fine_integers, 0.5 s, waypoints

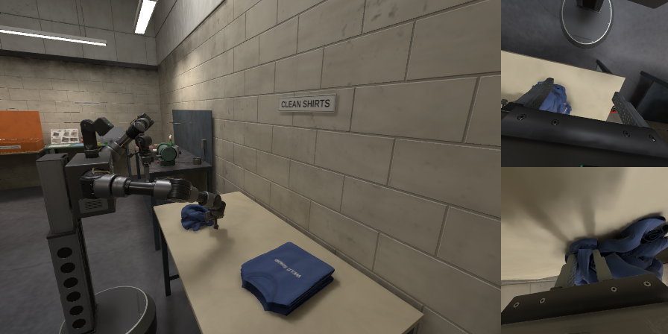R 640 -181 36, 0 72 -69, -100 0 0, 32. L 313 52 323, 0 0 -100, 0 100 0, 110. Base. Camera 203 -1465 722, 48 85 -24, 87 -49 2
64045,-18141,3591,-17449,17443,7450,3157,31299,5165,32317,20,-31416,4,11000,0,0,0

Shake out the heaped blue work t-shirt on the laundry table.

64073,-18151,3634,-17451,17434,7449,1157,31273,5162,32338,21,-31418,6,11000,-1,0,0
